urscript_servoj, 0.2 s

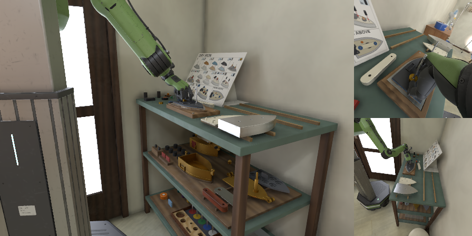R joints -3 37 95 -111 139, 338 -502 836, 18 -23 -96, -74 -68 2, 10, tips 17 29 107, 18 64 107, 7 44 64, -10 42 57. Torso joints 761. Base. Camera -768 -403 1050, 96 -5 -26, -5 -100 -1
servoj([-0.0514, 0.6529, 1.6651, -1.9292, 2.4227])
rq_move(230)
set_thumb([0.017, 0.029, 0.107])
set_index([0.018, 0.064, 0.107])
set_middle([0.007, 0.044, 0.064])
set_ring([-0.010, 0.042, 0.057])
set_torso([0.761])
set_base([0.000, 0.000, 0.0000])

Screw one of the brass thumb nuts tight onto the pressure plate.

servoj([-0.0093, 0.6390, 1.6146, -1.9714, 2.4769])
rq_move(221)
set_thumb([0.018, 0.026, 0.107])
set_index([0.018, 0.066, 0.107])
set_middle([0.007, 0.043, 0.065])
set_ring([-0.010, 0.041, 0.058])
set_base([0.000, 0.000, -0.0001])
